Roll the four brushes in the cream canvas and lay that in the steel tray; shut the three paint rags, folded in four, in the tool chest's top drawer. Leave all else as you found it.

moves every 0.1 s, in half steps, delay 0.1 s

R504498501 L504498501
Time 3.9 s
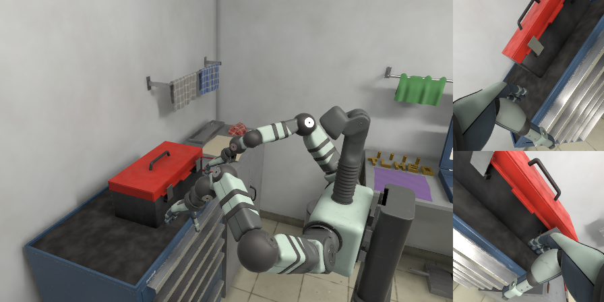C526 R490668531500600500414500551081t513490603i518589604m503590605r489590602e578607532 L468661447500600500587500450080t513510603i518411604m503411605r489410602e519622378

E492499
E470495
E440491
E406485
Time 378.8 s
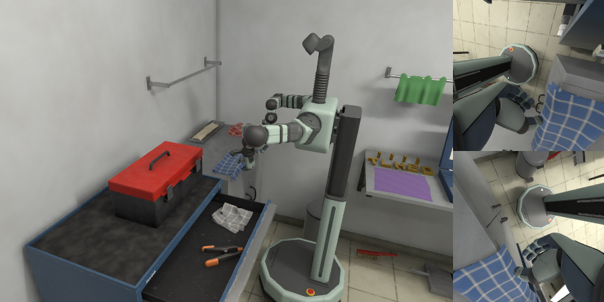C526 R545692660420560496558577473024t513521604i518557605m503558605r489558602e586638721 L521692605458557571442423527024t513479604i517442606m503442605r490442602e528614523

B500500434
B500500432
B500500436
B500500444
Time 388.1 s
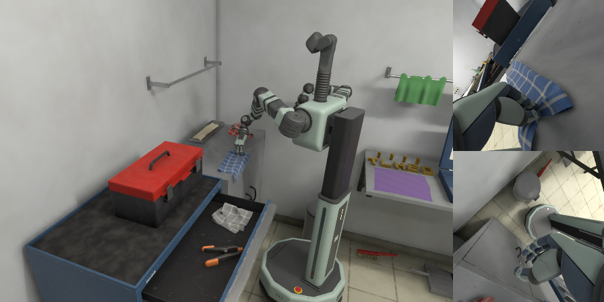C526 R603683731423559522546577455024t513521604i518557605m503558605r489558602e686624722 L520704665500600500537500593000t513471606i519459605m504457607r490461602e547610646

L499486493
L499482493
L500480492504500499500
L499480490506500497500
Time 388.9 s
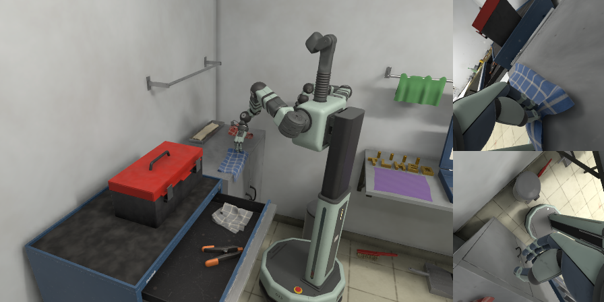C526 R603683731423559522546577455024t513521604i518557605m503558605r489558602e686624722 L519697663502600505537494593000t513471606i519459605m504457607r490462602e542602641

L499486493506500497500e482494487
Le490498493
hold
hold
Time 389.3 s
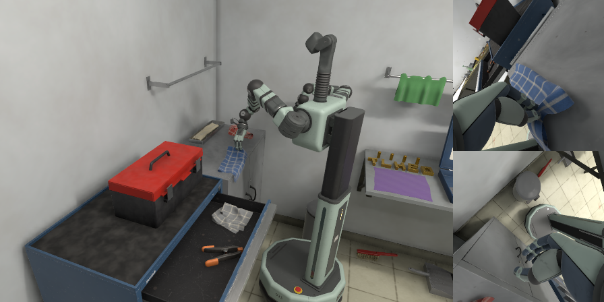C526 R603683731423559522546577455024t513521604i518557605m503558605r489558602e686624722 L519694662504599510536490593000t513471606i519459605m504457607r490462602e539598637

hold
hold
hold
L499500496
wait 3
L499500499500502500500
L497502503499506501500
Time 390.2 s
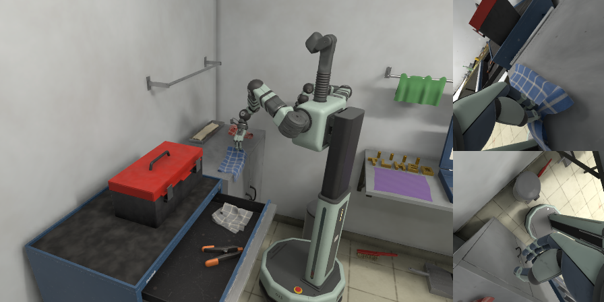C526 R603683731423559522546577455024t513521604i518557605m503558605r489558602e686624722 L519695662504599509536490593000t513471606i519459605m504457607r490462602e539598637

L498504507497510503500
L497504511497512503500
L495504513494512503500
L495504510494512503500
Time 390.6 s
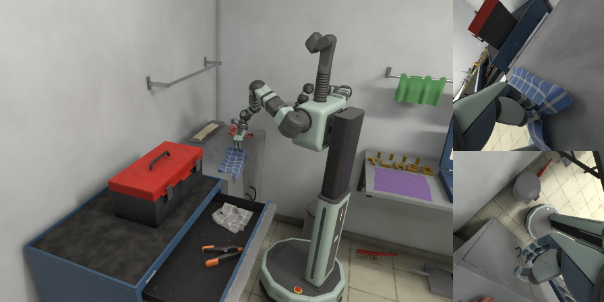C526 R603683731423559522546577455024t513521604i518557605m503558605r489558602e686624722 L518696664503600507543493590000t513471606i519459605m504457607r490462602e543601641

L495504510497512503500
L494504511497512503500
L497504511496512504500
L497504511496512504500
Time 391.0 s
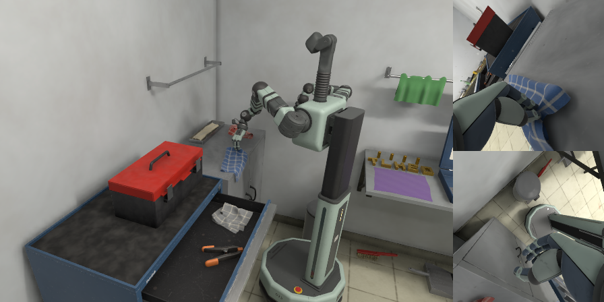C526 R603683731423559522546577455024t513521604i518557605m503558605r489558602e686624722 L517697667502600503550496586000t513471606i519459605m504457607r490462602e546603643

L497504508496510501500
L497502506497506500500
L499500501
hold
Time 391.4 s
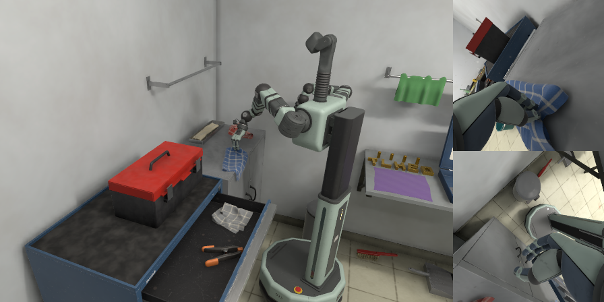C526 R603683731423559522546577455024t513521604i518557605m503558605r489558602e686624722 L516698669500600500556500583000t513471606i519459605m504457607r490462602e550606646

hold
hold
hold
L499490493e496500498
L497478491e492492494
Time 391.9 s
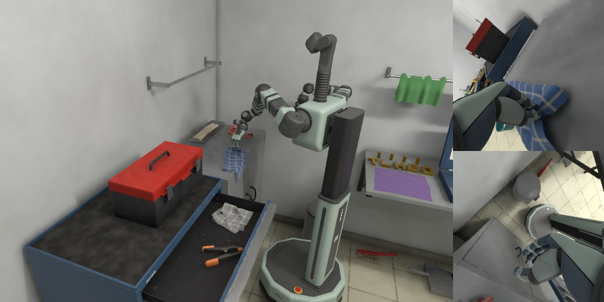C526 R603683731423559522546577455024t513521604i518557605m503558605r489558602e686624722 L516697669500600500556500583000t513471606i519459605m504457607r490462602e550606646

L493466487501496501500e496480493
L493458484500494500500
L493452484500494500500
L493452484500496500500
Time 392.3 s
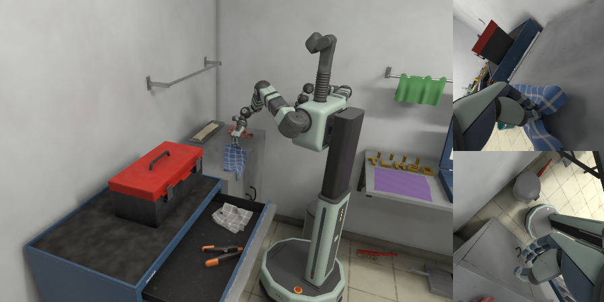C526 R603683731423559522546577455024t513521604i518557605m503558605r489558602e686624722 L515690667500600500554500584000t513471606i519459605m504457607r490462602e548601643

L493454484500496500500
L494454481500496500500
L494452479500496500500
L495452477
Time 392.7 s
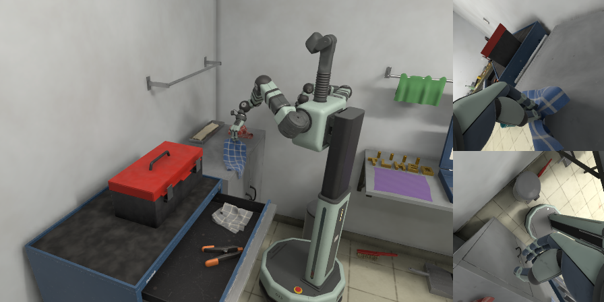C526 R603683731423559522546577455024t513521604i518557605m503558605r489558602e686624722 L513680664500600500551500586000t513471606i519459605m504457607r490462602e548593640

L498450474
L498450472
L497450470
L495452472e518462478
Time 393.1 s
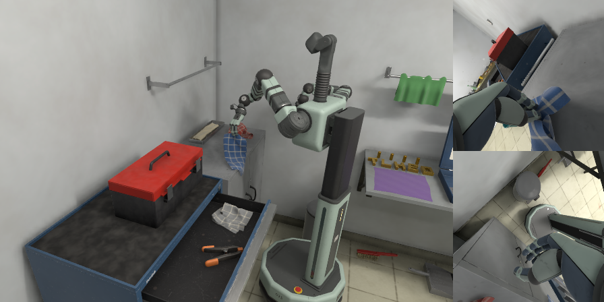C526 R603683731423559522546577455024t513521604i518557605m503558605r489558602e686624722 L512669659500600500551500586000t513471606i519459605m504457607r490462602e548585634

L497452473e522462480
L498450472
L498450472
L500454473
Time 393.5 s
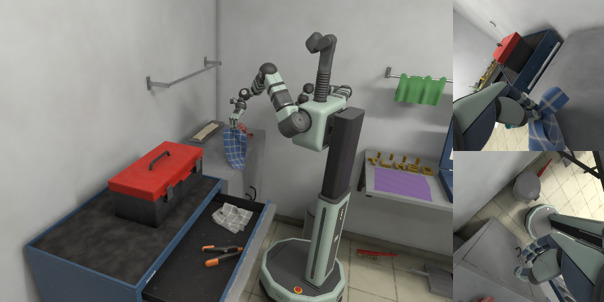C526 R603683731423559522546577455024t513521604i518557605m503558605r489558602e686624722 L512659654500600500551500586000t513471606i519459605m504457607r490462602e551576629

L502454473500502500500
L505456473500504500500
L507456475500506500500
L508456476
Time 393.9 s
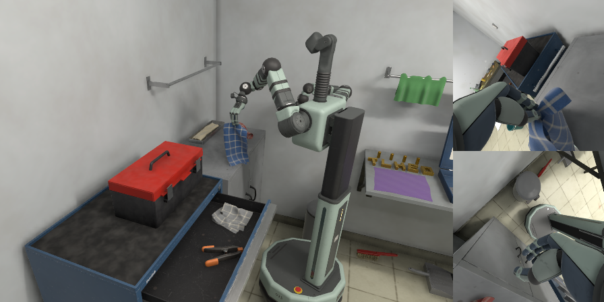C526 R603683731423559522546577455024t513521604i518557605m503558605r489558602e686624722 L512648648500600500553500585000t513471606i519459605m504457607r490462602e555568621

L509458475500504500500
L508458476500506500500
L507458475
L507458475500504500500
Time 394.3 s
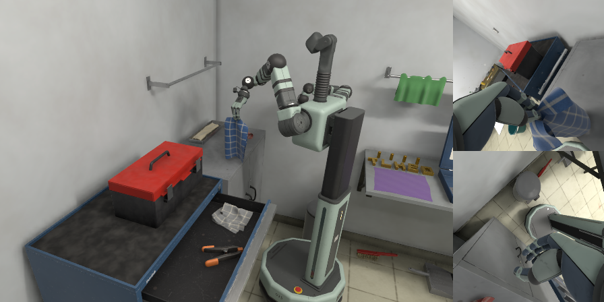C526 R603683731423559522546577455024t513521604i518557605m503558605r489558602e686624722 L514640644500600500556500583000t513471606i519459605m504457607r490462602e559563616

L508466479500504500500
L505476485
L502488490500502500500
hold
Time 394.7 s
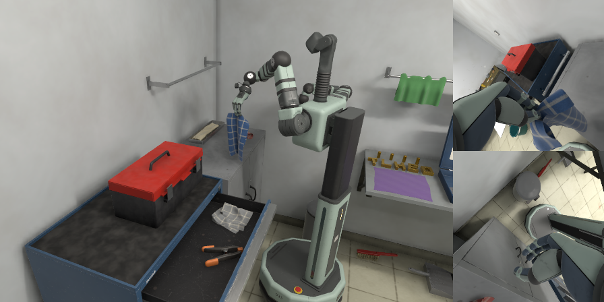C526 R603683731423559522546577455024t513521604i518557605m503558605r489558602e686624722 L515633641500600500558500582000t513471606i519459605m504457607r490462602e563560611

hold
hold
hold
hold
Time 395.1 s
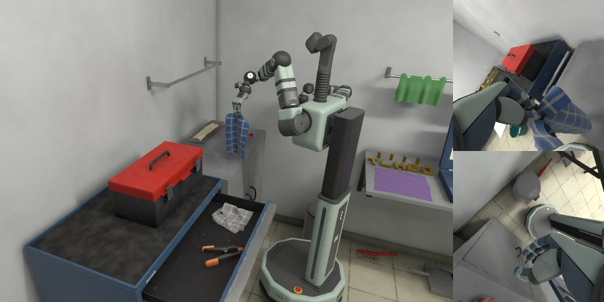C526 R603683731423559522546577455024t513521604i518557605m503558605r489558602e686624722 L515633641500600500558500581000t513471606i519459605m504457607r490462602e563560611

hold
hold
hold
hold
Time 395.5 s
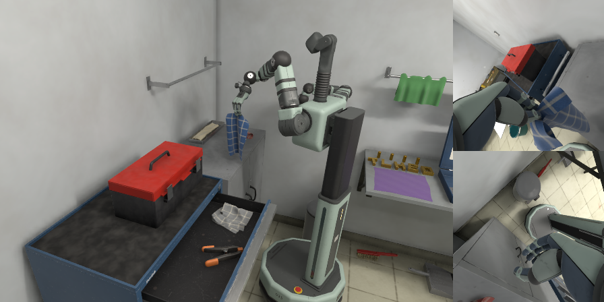C526 R603683731423559522546577455024t513521604i518557605m503558605r489558602e686624722 L515633641500600500558500581000t513471606i519459605m504457607r490462602e563560611

hold
hold
hold
hold
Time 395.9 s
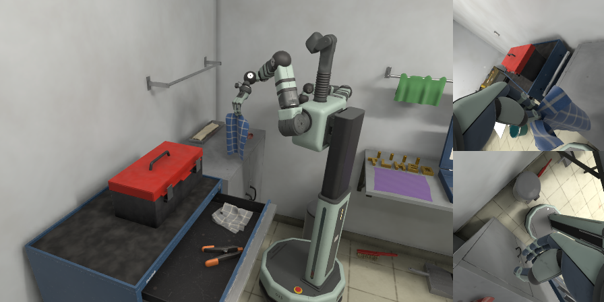C526 R603683731423559522546577455024t513521604i518557605m503558605r489558602e686624722 L515633641500600500558500581000t513471606i519459605m504457607r490462602e563560611

hold
hold
hold
hold
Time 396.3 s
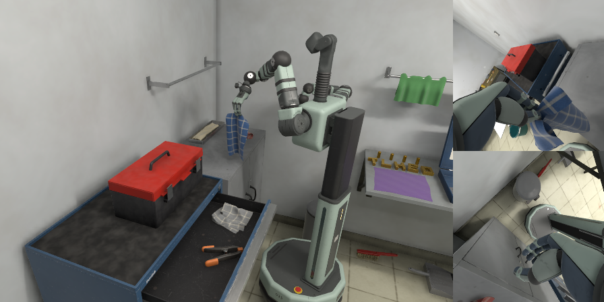C526 R603683731423559522546577455024t513521604i518557605m503558605r489558602e686624722 L515633641500600500558500581000t513471606i519459605m504457607r490462602e563560611

hold
hold
hold
hold
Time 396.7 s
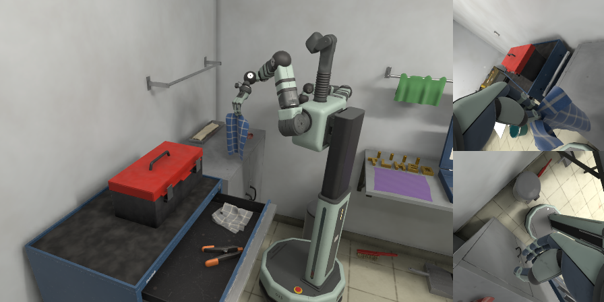C526 R603683731423559522546577455024t513521604i518557605m503558605r489558602e686624722 L515633641500600500558500581000t513471606i519459605m504457607r490462602e563560611

hold
hold
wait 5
B500500501
B500500508
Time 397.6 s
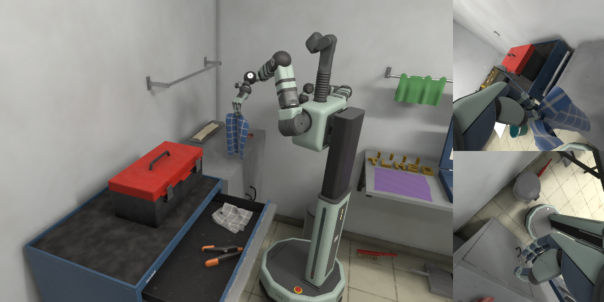C526 R603683731423559522546577455024t513521604i518557605m503558605r489558602e686624722 L515633641500600500558500581000t513471606i519459605m504457607r490462602e563560611

B500500519
B500500532
B500500543
B500500552
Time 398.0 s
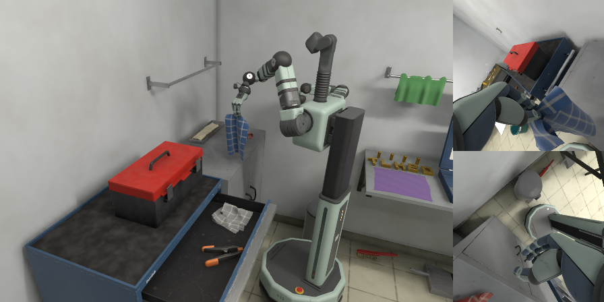C526 R594683729421559517549577459024t513521604i518557605m503558605r489558602e675624727 L513633633499600500552500585000t513471606i519459605m504457607r490462602e563560606

B500500561
L502498496 B500500568
B500500573
B500500576
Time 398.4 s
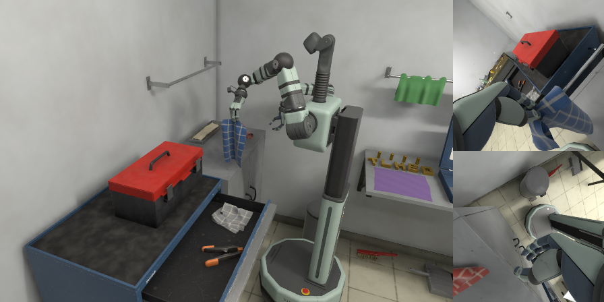C526 R572683721420559501556577469024t513521604i518557605m503558605r489558602e651624734 L510633612500600500535500594000t513471606i519459605m504457607r490462602e564560593

B500500577
B500500577
B500500575
B500500570
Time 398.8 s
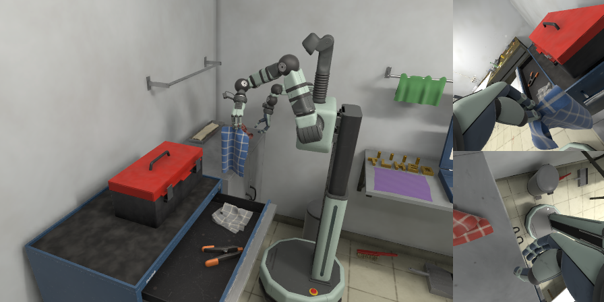C526 R547683706421559483562577483024t513521604i518557605m503558605r489558602e621624737 L512633585500600500513500599000t513471606i519459605m504456607r490462602e569560580

B500500564
B500500556
B500500547
B500500536
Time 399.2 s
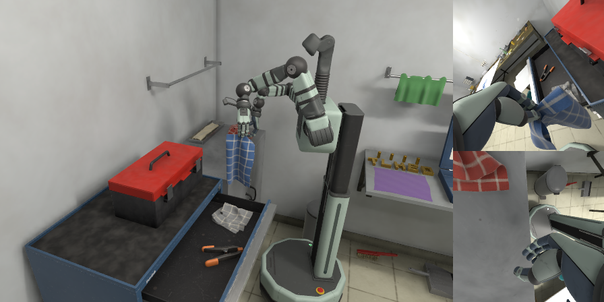C526 R531683691425559470564577493024t513521604i518557605m503558605r489558602e603624735 L518633566500600500496500600000t512471606i519459605m504456607r490462602e574560572

B500500524
B500500512
hold
hold
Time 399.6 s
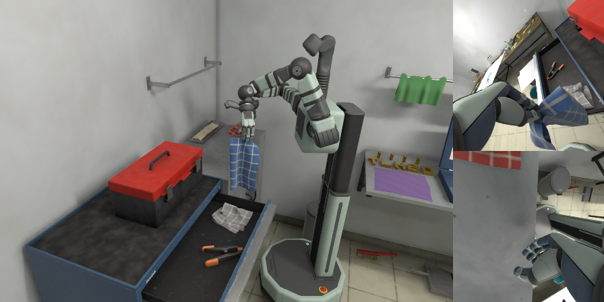C526 R525683684428559464564577498024t513521604i518557605m503558605r489558602e592624733 L521633558500600500488500599000t512471606i519459605m504456607r490462602e576560568

hold
hold
hold
hold
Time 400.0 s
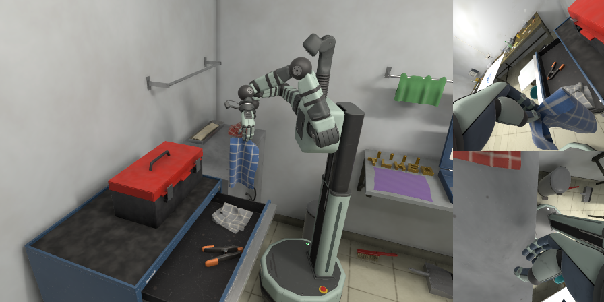C526 R525683684428559464564577498024t513521604i518557605m503558605r489558602e593624733 L521633558500600500488500599000t512471606i519459605m504456607r490462602e576560568

L500500484500504500500
L496500470500508500500
L489500452500512500500
L485500436500516500500
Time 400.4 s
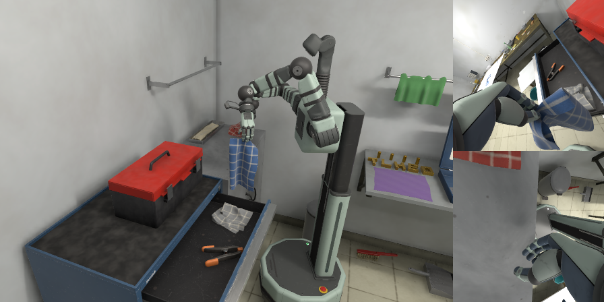C526 R525683684428559464564577498024t513521604i518557605m503558605r489558602e593624733 L520633555500600500491500600000t512471606i519459605m504456607r490462602e576559566

L483500430502518500500
L483500432502518500500
L483500434500518500500
L483498434500518502500
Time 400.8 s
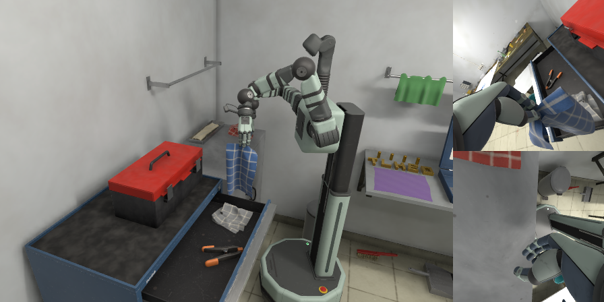C526 R525683684428559464564577498024t513521604i518557605m503558605r489558602e593624733 L517634542500600500504500600000t512471606i519459605m504456607r490462602e577558557

L483498434500518502500
L485500434500518500500
L485502436500516500500
L483502438500512500500
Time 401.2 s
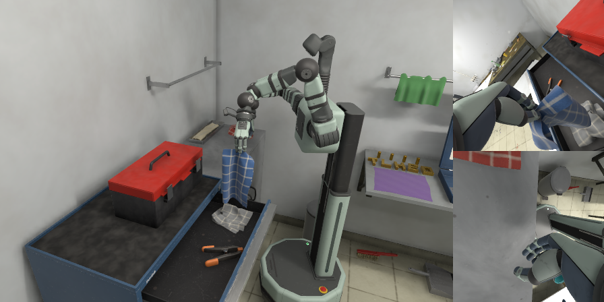C526 R525683684428559464564577498024t513521604i518557605m503558605r489558602e593624733 L512634526500600500519500598000t513471606i519459605m504457607r490462602e578558546

L483502440500508500500
L483502444500508502500
L483502446500506502500
L485502444500506500500
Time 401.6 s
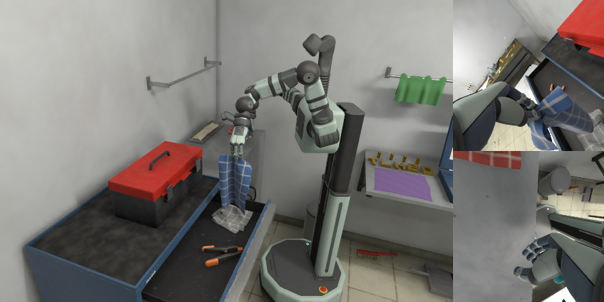C526 R525683684428559464564577498024t513521604i518557605m503558605r489558602e593624733 L509634515500600500525500597000t513471606i519459605m504457607r490462602e577559541

L485504444500506500500
L483504446500506500500
L483504446500506500500
L483502444498506502500
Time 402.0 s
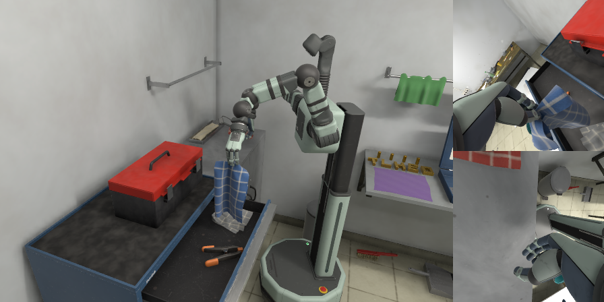C526 R525683684428559464564577498024t513521604i518557605m503558605r489558602e593624733 L505635504500600501529499596000t513471606i519459605m504457607r490462602e575561536

L483502446498504502500
L485502446500504500500
L485504448500506500500
L485506452
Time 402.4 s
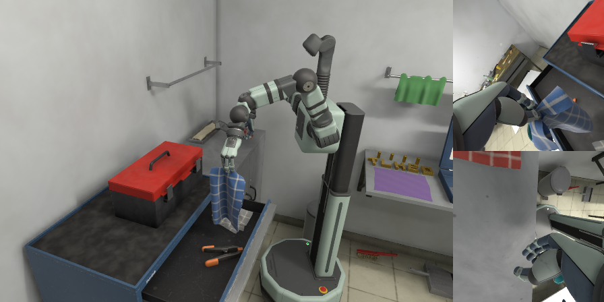C526 R525683684428559464564577498024t513521604i518557605m503558605r489558602e593624733 L501635492500600500532500595000t513471606i519459605m504457607r490462602e572564531

L488510458500504502500
L490512462
L492514468
L492514472
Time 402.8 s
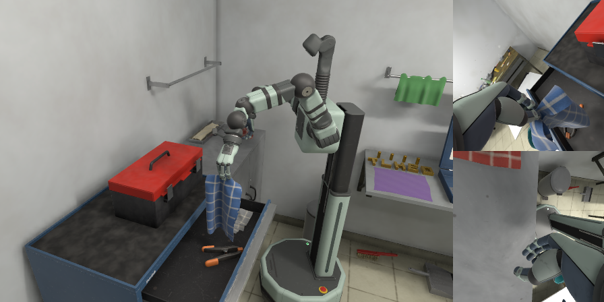C526 R525683684428559464564577498024t513521604i518557605m503558605r489558602e593624733 L498638483500600500535500594000t513471606i519459605m504457607r490462602e570567527

L492514472
L492514474
L496512478
L498508484
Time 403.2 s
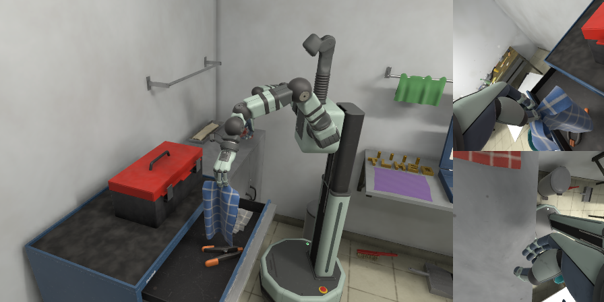C526 R525683684428559464564577498024t513521604i518557605m503558605r489558602e593624733 L495641476500600500535500594000t513471606i519459605m504457607r490462602e566572524

L500504490
hold
hold
hold
